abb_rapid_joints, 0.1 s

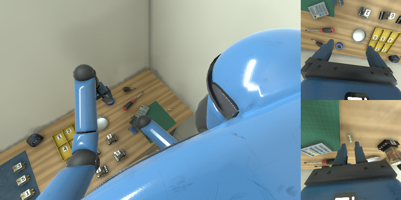R joints -7 -17 99 5 -57 -12, 408 -156 40, 40 13 -91, -30 95 0, 25. L joints -33 33 81 0 -114 33, 527 -73 270, 0 0 -100, 0 100 0, 94. Torso joints 818. Camera 83 -41 928, 40 -31 -86, -62 -79 0
T_ROB_R: MoveAbsJ [-7.2,-16.8,98.6,5.4,-57.3,-12.2], vmax, fine, tool0;
T_ROB_R: g_MoveTo 24.5;
T_ROB_L: MoveAbsJ [-32.9,32.7,81.5,0.0,-114.2,32.9], vmax, fine, tool0;
T_ROB_L: g_MoveTo 94.0;
Set_torso [818.2];

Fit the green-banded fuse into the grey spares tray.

T_ROB_R: MoveAbsJ [-7.8,-16.1,95.9,4.8,-55.1,-10.6], vmax, fine, tool0;
T_ROB_R: g_MoveTo 21.5;
